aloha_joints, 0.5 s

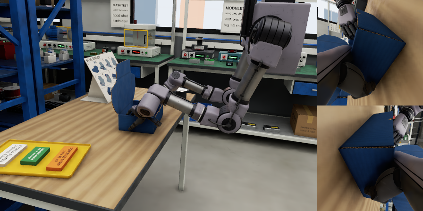R joints 8 -5 102 37 -68 -105, 567 -135 28, 73 1 -69, 3 100 6, 3, tips 13 38 123, 21 55 124, 5 57 125, -12 59 121, -32 64 109. L joints 12 -7 98 36 -75 -96, 562 111 22, 58 -7 -81, -6 99 -12, 19, tips 12 -38 122, 23 -72 125, 5 -71 124, -13 -71 122, -33 -72 109. Torso joints 444. Base. Camera 215 1202 498, 19 -93 -30, -98 -21 4
[0.207, -0.123, 1.714, 0.621, -1.311, -1.668, 0.20, 0.012, -0.038, 0.122, 0.023, -0.072, 0.125, 0.005, -0.071, 0.124, -0.013, -0.071, 0.122, -0.033, -0.072, 0.109, 0.136, -0.086, 1.779, 0.648, -1.179, -1.839, 0.03, 0.013, 0.038, 0.123, 0.021, 0.055, 0.124, 0.005, 0.057, 0.125, -0.012, 0.059, 0.121, -0.032, 0.064, 0.109, 0.444, 0.000, 0.000, 0.000]

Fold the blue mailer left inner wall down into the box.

[0.206, -0.096, 1.721, 0.651, -1.319, -1.670, 0.02, 0.019, -0.075, 0.101, 0.021, -0.052, 0.119, 0.005, -0.058, 0.121, -0.013, -0.065, 0.121, -0.032, -0.069, 0.109, 0.122, -0.079, 1.753, 0.671, -1.138, -1.883, 0.00, 0.021, 0.077, 0.100, 0.019, 0.035, 0.115, 0.005, 0.044, 0.119, -0.011, 0.054, 0.119, -0.032, 0.064, 0.109, 0.443, 0.000, 0.000, 0.000]
